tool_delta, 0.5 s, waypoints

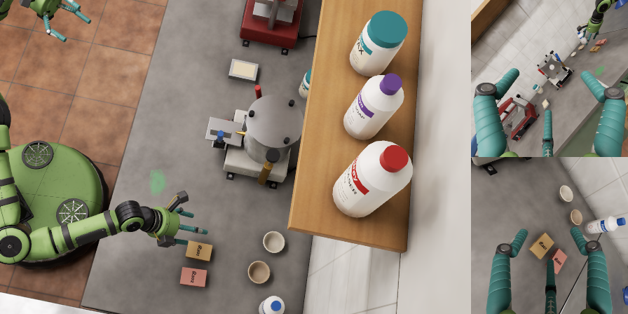R 17 1463 338, 71 70 3, 68 -68 -27, 77. L -315 1236 851, 82 7 -56, -56 26 -79, 102. Camera 1608, 9 93 36, 100 -9 0

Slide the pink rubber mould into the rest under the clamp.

R374472541496488478502 L500500500
